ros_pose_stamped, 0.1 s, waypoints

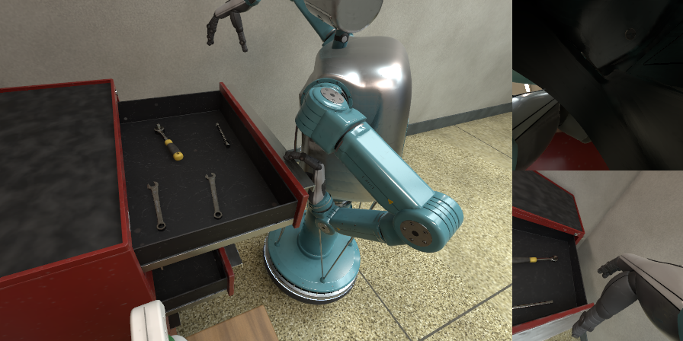R 456 21 540, 0 0 -100, 100 0 0, 96, tips 15 -12 123, 21 106 124, 4 106 125. L 165 245 356, 96 -1 28, 28 0 -96, 3, tips 10 -39 122, 21 -57 126, 4 -58 125. Camera 73 798 797, 23 -71 -66, -93 -37 7
right_pose: {position: {x: 0.4557, y: 0.0212, z: 0.5398}, orientation: {x: -0.707, y: -0.707, z: 0.001, w: 0.000}}
right_gripper: {position: 0.0960}
right_thumb: {thumb_x: 0.0150, thumb_y: -0.0120, thumb_z: 0.1231}
right_index: {index_x: 0.0212, index_y: 0.1056, index_z: 0.1243}
right_middle: {middle_x: 0.0040, middle_y: 0.1063, middle_z: 0.1253}
left_pose: {position: {x: 0.1652, y: 0.2453, z: 0.3561}, orientation: {x: -0.423, y: 0.428, z: -0.568, w: 0.561}}
left_gripper: {position: 0.0034}
left_thumb: {thumb_x: 0.0096, thumb_y: -0.0389, thumb_z: 0.1215}
left_index: {index_x: 0.0212, index_y: -0.0570, index_z: 0.1259}
left_middle: {middle_x: 0.0043, middle_y: -0.0576, middle_z: 0.1249}

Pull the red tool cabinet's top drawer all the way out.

right_pose: {position: {x: 0.4547, y: 0.0204, z: 0.5402}, orientation: {x: -0.707, y: -0.707, z: 0.000, w: 0.000}}
left_pose: {position: {x: 0.1611, y: 0.2426, z: 0.3549}, orientation: {x: -0.429, y: 0.432, z: -0.563, w: 0.559}}
left_gripper: {position: 0.0036}
left_thumb: {thumb_x: 0.0117, thumb_y: -0.0403, thumb_z: 0.1211}
left_index: {index_x: 0.0212, index_y: -0.0579, index_z: 0.1254}
left_middle: {middle_x: 0.0041, middle_y: -0.0596, middle_z: 0.1244}
